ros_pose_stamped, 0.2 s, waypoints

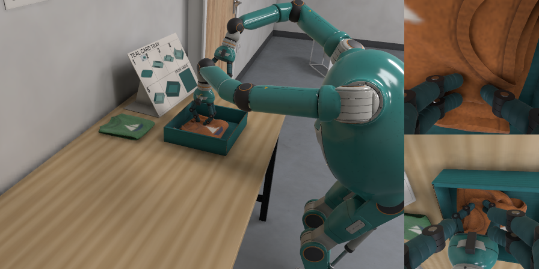R 585 -154 972, 22 36 -91, -98 9 -20, 33, tips 0 -26 146, 12 25 147, -12 25 147. L 608 -51 827, 4 -2 -100, 100 -8 4, 18, tips 0 18 145, 12 -17 146, -12 -17 146. Base. Camera 213 1318 1548, 24 -84 -48, -96 -29 3
right_pose: {position: {x: 0.5845, y: -0.1540, z: 0.9716}, orientation: {x: -0.673, y: 0.707, z: 0.056, w: 0.207}}
right_gripper: {position: 0.0334}
right_thumb: {thumb_x: 0.0000, thumb_y: -0.0257, thumb_z: 0.1458}
right_index: {index_x: 0.0115, index_y: 0.0246, index_z: 0.1467}
right_middle: {middle_x: -0.0115, middle_y: 0.0248, middle_z: 0.1467}
left_pose: {position: {x: 0.6078, y: -0.0509, z: 0.8273}, orientation: {x: 0.736, y: 0.676, z: 0.010, w: 0.020}}
left_gripper: {position: 0.0180}
left_thumb: {thumb_x: 0.0000, thumb_y: 0.0181, thumb_z: 0.1447}
left_index: {index_x: 0.0115, index_y: -0.0170, index_z: 0.1461}
left_middle: {middle_x: -0.0115, middle_y: -0.0170, middle_z: 0.1463}
base: {forward: 0.0000, left: 0.0000, turn_left: 0.000}

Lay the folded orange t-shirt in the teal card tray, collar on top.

right_pose: {position: {x: 0.5845, y: -0.1540, z: 0.9715}, orientation: {x: -0.673, y: 0.707, z: 0.056, w: 0.207}}
right_thumb: {thumb_x: 0.0000, thumb_y: -0.0264, thumb_z: 0.1457}
right_index: {index_x: 0.0115, index_y: 0.0244, index_z: 0.1466}
right_middle: {middle_x: -0.0115, middle_y: 0.0249, middle_z: 0.1466}
left_pose: {position: {x: 0.6079, y: -0.0509, z: 0.8273}, orientation: {x: 0.736, y: 0.676, z: 0.010, w: 0.020}}
left_gripper: {position: 0.0192}
left_thumb: {thumb_x: 0.0000, thumb_y: 0.0167, thumb_z: 0.1453}
left_index: {index_x: 0.0115, index_y: -0.0159, index_z: 0.1464}
left_middle: {middle_x: -0.0115, middle_y: -0.0161, middle_z: 0.1466}
base: {forward: -0.0001, left: 0.0002, turn_left: 0.000}
